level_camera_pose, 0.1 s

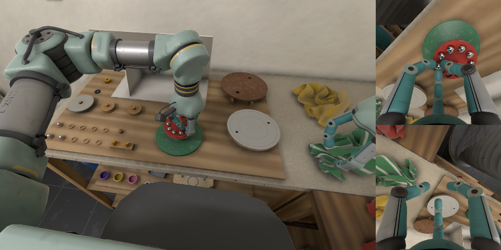R 332 310 179, 0 100 0, -99 0 14, 40, tips 0 -28 146, 24 14 147, -24 14 147. L -3 406 327, 0 100 0, -97 0 25, 11, tips 0 14 146, 11 -7 147, -12 -7 146. Base. Head 8 50. Camera 1356, 0 77 64, 100 0 0
R583577295500600500401500514040t500500500i500500500m500500500 L499602332500600500403500525011t500500500i500500500m500500500 B500500500 E500500

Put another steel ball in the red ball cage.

L498602332500600500403500525000t500493497i492505496m507505496
